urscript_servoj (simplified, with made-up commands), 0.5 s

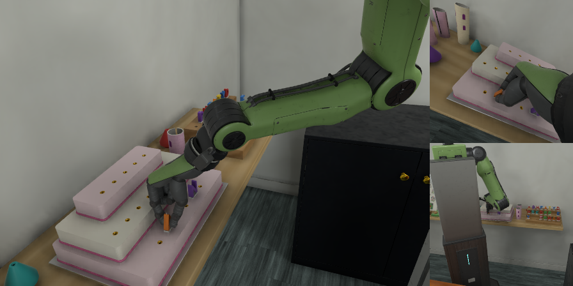R joints -24 20 111 -52 50, 366 -266 72, 10 19 -98, 85 -53 -1, 0, tips 15 36 124, 16 57 126, 7 44 65, -10 42 58. Torso joints 869. Base. Camera 328 193 478, -11 -87 -48, -99 15 -4
servoj([-0.4120, 0.3415, 1.9356, -0.9040, 0.8731])
rq_move(255)
set_thumb([0.015, 0.036, 0.124])
set_index([0.016, 0.057, 0.126])
set_middle([0.007, 0.044, 0.065])
set_ring([-0.010, 0.042, 0.058])
set_torso([0.869])
set_base([0.000, 0.000, 0.0000])

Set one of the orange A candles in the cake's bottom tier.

servoj([-0.4107, 0.3397, 1.9271, -0.8969, 0.8714])
rq_move(254)
set_thumb([0.017, 0.042, 0.122])
set_index([0.017, 0.050, 0.124])
set_ring([-0.010, 0.041, 0.058])
set_base([0.000, 0.000, -0.0002])
